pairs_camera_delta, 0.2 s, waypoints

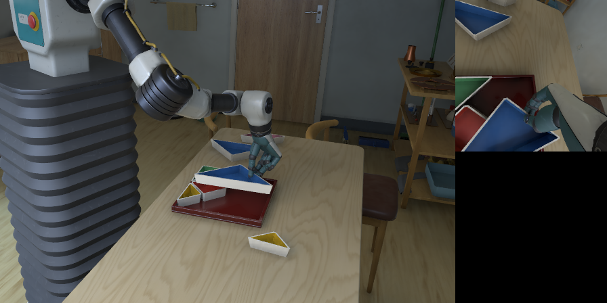R 78 65 1279, -37 92 16, 74 18 65, 0, tips 16 39 125, 23 53 125, 9 52 125, -10 43 56, -22 42 51. Base. Camera 1413, 3 -91 -41

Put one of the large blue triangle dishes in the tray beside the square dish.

position x=+0 y=-1 z=+0 rotation rx=-0.2 ry=-0.1 rz=+0.2 grip=+1 thumb thumb_x=+0 thumb_y=+26 thumb_z=-11 index index_x=-1 index_y=-5 index_z=-2 middle middle_x=-4 middle_y=-14 middle_z=-8 ring ring_x=+0 ring_y=+0 ring_z=+0 little little_x=+0 little_y=+0 little_z=+0 | base forward=-27 left=+15 turn_left=-6.0
